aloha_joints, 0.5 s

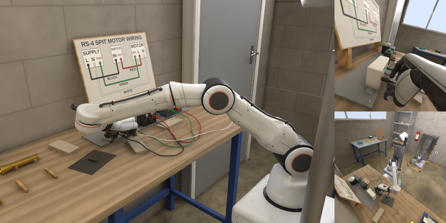R joints -44 46 59 -99 127 98, 674 284 888, 41 -29 -86, -3 -95 31, 6, tips 24 47 155, 25 87 157, 9 61 103, -14 58 91, -31 56 82. Torso joints 327. Base. Camera -216 930 1407, 64 -68 -36, -73 -68 -1
[-0.775, 0.807, 1.023, -1.729, 2.218, 1.703, 0.05, 0.024, 0.047, 0.155, 0.025, 0.087, 0.157, 0.009, 0.061, 0.103, -0.014, 0.058, 0.091, -0.031, 0.056, 0.082, 0.327, 0.000, 0.000, 0.000]

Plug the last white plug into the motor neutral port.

[-0.801, 0.659, 1.181, -1.738, 2.258, 1.709, 0.07, 0.025, 0.045, 0.155, 0.025, 0.089, 0.157, 0.009, 0.062, 0.105, -0.014, 0.057, 0.093, -0.030, 0.055, 0.084, 0.327, 0.000, 0.000, 0.000]
